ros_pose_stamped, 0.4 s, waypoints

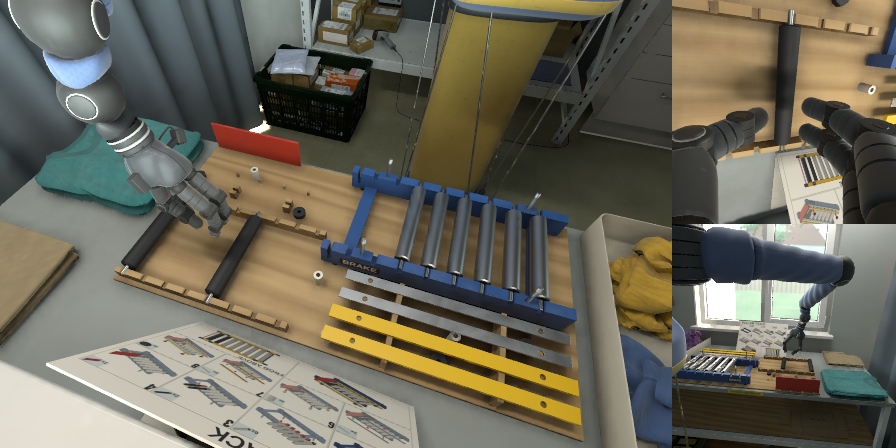R 792 -559 132, 3 33 -94, 7 94 33, 33, tips 0 -28 177, 15 27 178, -15 27 178. Base. Camera 1105 -225 653, -57 -14 -81, -25 97 0
pose: {position: {x: 0.7922, y: -0.5593, z: 0.1320}, orientation: {x: 0.036, y: 0.985, z: 0.168, w: 0.009}}
gripper: {position: 0.0330}
thumb: {thumb_x: 0.0000, thumb_y: -0.0281, thumb_z: 0.1766}
index: {index_x: 0.0152, index_y: 0.0274, index_z: 0.1783}
middle: {middle_x: -0.0152, middle_y: 0.0274, middle_z: 0.1785}
base: {forward: 0.0000, left: 0.0000, turn_left: 0.000}

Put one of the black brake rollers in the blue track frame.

pose: {position: {x: 0.7929, y: -0.5244, z: 0.0415}, orientation: {x: 0.041, y: 0.985, z: 0.166, w: 0.010}}
gripper: {position: 0.0328}
index: {index_x: 0.0152, index_y: 0.0275, index_z: 0.1783}
middle: {middle_x: -0.0152, middle_y: 0.0275, middle_z: 0.1784}
base: {forward: 0.0001, left: 0.0000, turn_left: 0.000}
